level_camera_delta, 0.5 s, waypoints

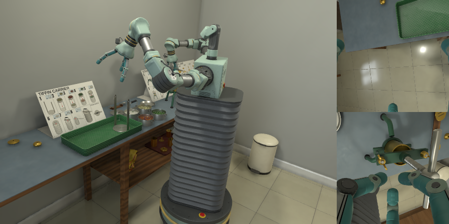R 80 492 2140, 20 96 20, 95 -24 19, 19, tips 0 -18 147, 15 9 147, -15 8 147. L -243 302 1245, -49 87 1, 27 14 95, 142, tips 0 82 147, 71 -41 147, -71 -41 147. Base. Camera 1564, 3 38 93, 100 -7 0

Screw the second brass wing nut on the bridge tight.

R501556498498492498501t500500499i500500500m500500500 L500500500 B500500500
